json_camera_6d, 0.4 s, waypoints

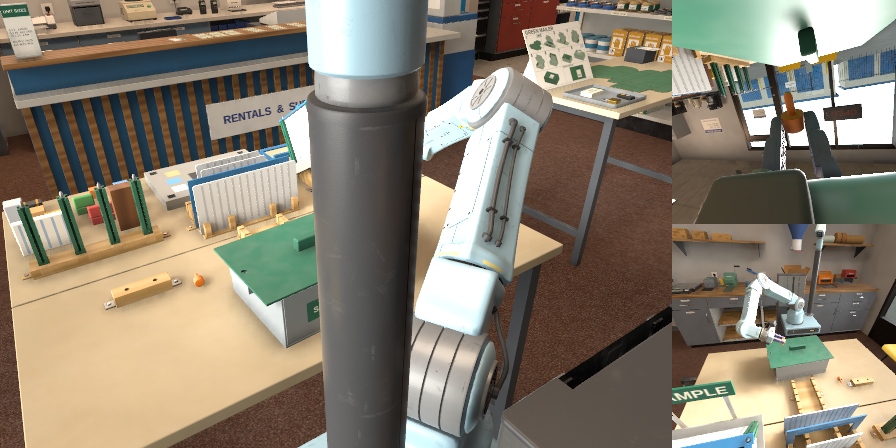R 22 -85 1046, -85 52 -10, 37 46 -81, 20. Base. Camera 661, -3 -87 -50
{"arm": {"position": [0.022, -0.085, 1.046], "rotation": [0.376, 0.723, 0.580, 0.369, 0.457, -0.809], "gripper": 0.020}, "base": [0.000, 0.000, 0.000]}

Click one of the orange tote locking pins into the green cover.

{"arm": {"position": [0.085, -0.067, 1.084], "rotation": [0.221, 0.828, 0.515, 0.227, 0.469, -0.853], "gripper": 0.000}, "base": [0.000, 0.000, 0.000]}
